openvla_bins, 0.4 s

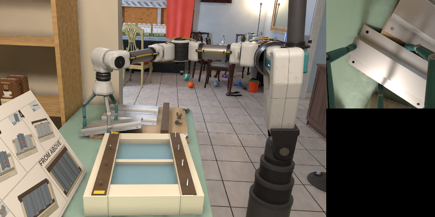R -257 76 1167, -8 94 32, 100 9 -1, 143, tips 0 -77 199, 66 38 199, -69 40 200. Base. Camera 483, 4 -95 -32

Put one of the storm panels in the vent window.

124 128 128 128 128 128 176 128 136 129 119 122 129 138 123 129 128 128 128
